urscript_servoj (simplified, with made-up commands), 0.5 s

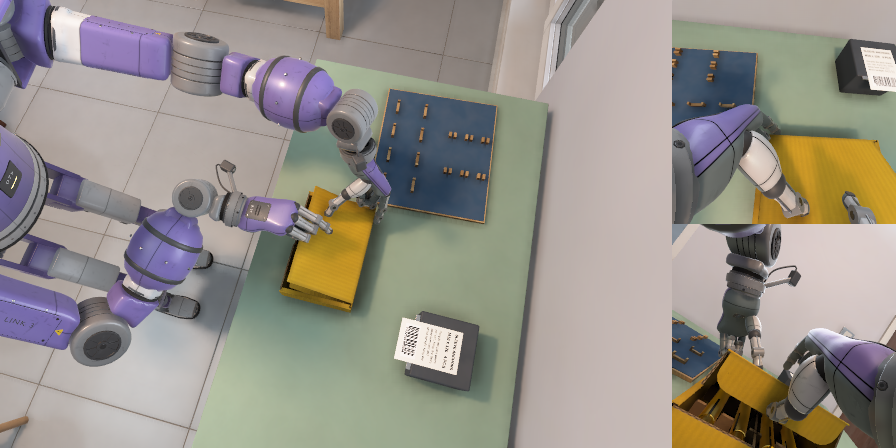R joints 61 11 -60 102 -36 -76 69, 592 18 118, 66 -5 -75, 75 -7 66, 37, tips 15 11 124, 15 82 125, 6 44 75, -10 40 66. L joints 94 12 -46 40 62 -77 45, 662 71 83, -36 -57 -74, -82 -18 55, 70, tips 16 10 122, 16 -106 123, 6 -44 74, -10 -40 66. Torso joints 419. Base. Camera 698 -223 912, -8 31 -95, 99 17 -3
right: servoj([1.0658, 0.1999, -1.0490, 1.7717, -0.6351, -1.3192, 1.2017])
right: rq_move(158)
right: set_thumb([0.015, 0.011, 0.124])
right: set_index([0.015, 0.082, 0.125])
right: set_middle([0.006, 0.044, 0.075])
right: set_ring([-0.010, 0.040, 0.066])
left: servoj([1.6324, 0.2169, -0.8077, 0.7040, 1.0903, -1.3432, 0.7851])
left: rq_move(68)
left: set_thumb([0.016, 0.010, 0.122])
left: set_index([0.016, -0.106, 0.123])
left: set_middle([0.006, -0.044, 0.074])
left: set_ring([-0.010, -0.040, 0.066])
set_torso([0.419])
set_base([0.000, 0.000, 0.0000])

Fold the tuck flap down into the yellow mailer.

right: servoj([1.0273, 0.2087, -1.0717, 1.7616, -0.6982, -1.3032, 1.2502])
right: rq_move(198)
right: set_thumb([0.016, 0.019, 0.124])
right: set_index([0.015, 0.083, 0.125])
left: servoj([1.4693, 0.3737, -0.8383, 1.0870, 1.0248, -1.1687, 0.9201])
left: rq_move(77)
left: set_thumb([0.012, 0.007, 0.122])
left: set_index([0.015, -0.106, 0.123])
set_base([0.000, 0.000, -0.0002])
